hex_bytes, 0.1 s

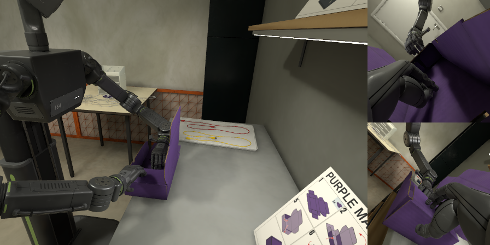R -160 499 598, 23 84 48, 21 -53 82, 42, tips 13 13 104, 18 67 105, 3 67 105, -10 67 102, -23 69 92. L -109 560 761, -7 88 -47, 18 47 86, 0, tips 12 -41 98, 22 -41 105, 3 -41 103, -10 -42 102, -23 -44 92. Base. Camera 1392, 1 40 92, 100 -3 0

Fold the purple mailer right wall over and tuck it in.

7F98027F48008008007C98008008008008008008008008008008008008008008007ED7E87CB7FA7E0801FFF800800800800800800800800800800800800800800800800800800
